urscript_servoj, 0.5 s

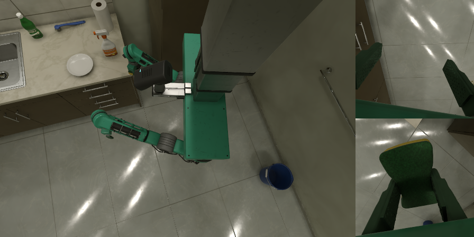R joints 19 -32 77 72 111 158 114, 385 -370 119, 0 0 -100, -37 -93 0, 46. L joints -17 0 85 25 124 143 141, 507 78 172, 0 0 -100, 0 100 0, 104. Torso joints 381. Base. Camera 187 344 1392, -8 -27 -96, -100 0 9
servoj([0.3359, -0.5605, 1.3359, 1.2553, 1.9389, 2.7626, 1.9843]) # right
rq_move(142) # right
servoj([-0.2997, 0.0048, 1.4920, 0.4324, 2.1582, 2.5006, 2.4578]) # left
rq_move(0) # left
set_torso([0.381])
set_base([0.000, 0.000, 0.0000])

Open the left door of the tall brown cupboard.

servoj([0.3330, -0.5512, 1.3323, 1.2513, 1.9403, 2.7615, 1.9883]) # right
rq_move(148) # right
servoj([-0.2978, 0.0123, 1.4865, 0.4322, 2.1609, 2.4963, 2.4591]) # left
set_base([-0.128, 0.013, -0.1803])
